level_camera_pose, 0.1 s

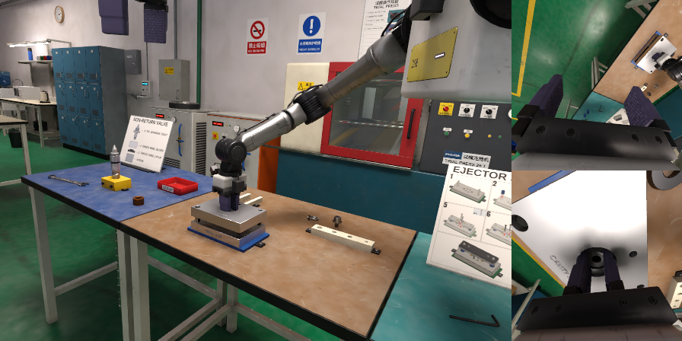R -63 348 911, 0 100 0, 69 0 72, 22. L -193 -83 535, -3 100 5, 24 -4 97, 94. Base. Camera 439, 1 24 97, 100 -6 0
R484587478500600500569500572022 L452479384497600505524496597094 B500500500

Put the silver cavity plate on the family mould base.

R484587478500600500569500572036
